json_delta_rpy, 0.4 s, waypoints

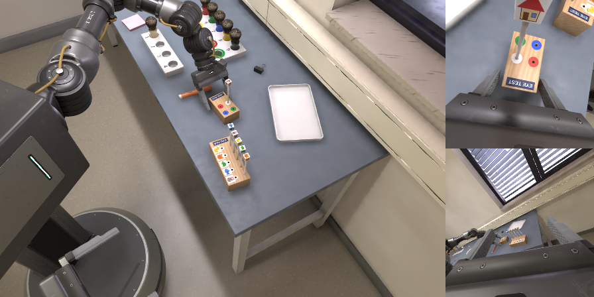R 443 -19 334, 46 89 -7, 83 -45 -33, 110. L 299 604 22, 45 -28 -85, -54 -84 0, 80. Camera 638 -81 892, -23 49 -84, 91 42 0

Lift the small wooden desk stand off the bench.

{"right": {"position": {"x": -0.1, "y": -0.3, "z": 0.1}}, "left": {"position": {"x": 1.1, "y": -0.9, "z": -1.5}, "rotation": {"roll": 0.1, "pitch": -0.1, "yaw": 0.0}, "grip": 0.36}}
